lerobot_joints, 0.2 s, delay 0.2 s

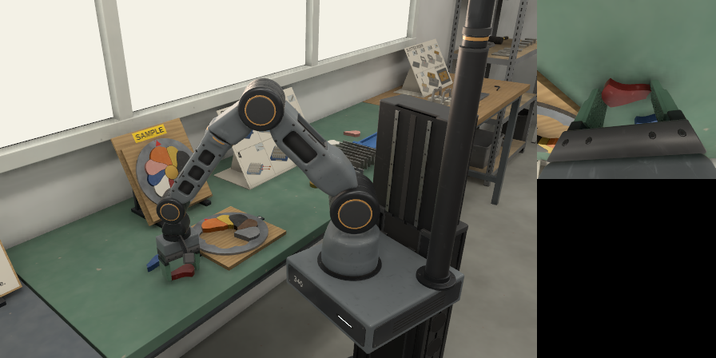R joints 38 35 110 -1 35 -130, 399 -269 22, 0 -1 -100, 100 4 0, 69. Torso joints 514. Base. Camera 753 708 755, -49 -76 -43, -84 55 -2
{"j1.pos": 38.3, "j2.pos": 35.0, "j3.pos": 110.0, "j4.pos": -0.6, "j5.pos": 34.7, "j6.pos": -130.4, "grip.pos": 74, "t1.pos": 514.4, "forward.pos": 0.0, "left.pos": 0.0, "turn_left.pos": 0.0}

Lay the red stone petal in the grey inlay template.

{"j1.pos": 38.5, "j2.pos": 32.0, "j3.pos": 110.5, "j4.pos": -0.6, "j5.pos": 37.1, "j6.pos": -129.9, "grip.pos": 54, "t1.pos": 514.6, "forward.pos": 0.2, "left.pos": 0.0, "turn_left.pos": 0.0}
